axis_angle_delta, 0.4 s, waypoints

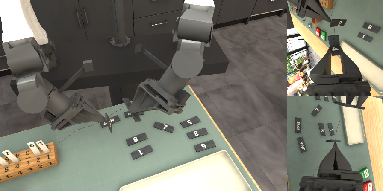R 447 -83 164, 27 61 -74, 95 -4 31, 0. L 465 9 214, 34 -60 -73, -44 59 -68, 24. Camera 812 -21 666, -65 10 -76, 15 99 0

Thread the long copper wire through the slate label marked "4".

left position: 0.4 -1.2 -1.1; rotation: -0.58 0.25 0.77 1.4; gripper: 1.4
